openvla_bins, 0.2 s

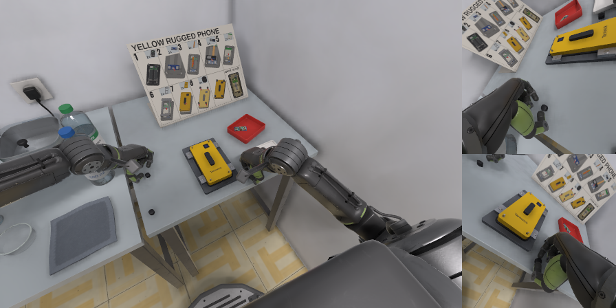R 61 70 637, 1 65 76, -48 -66 58, 3, tips 18 33 106, 19 58 108, 6 44 67, -10 42 59, -22 40 54. L -271 58 636, 1 66 76, -27 73 -63, 13, tips 18 -27 106, 17 -67 108, 7 -43 74, -10 -40 66, -21 -39 60. Base. Head -23 49. Camera 537, 0 -66 -76

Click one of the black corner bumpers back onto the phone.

124 119 118 126 128 128 0 128 128 128 128 128 128 128 128 128 128 128 128 128 128 128 128 128 128 128 128 128 37 128 128 128 128 128 128 128 128 128 128 128 128 128 128 128 128 128 128 128 128
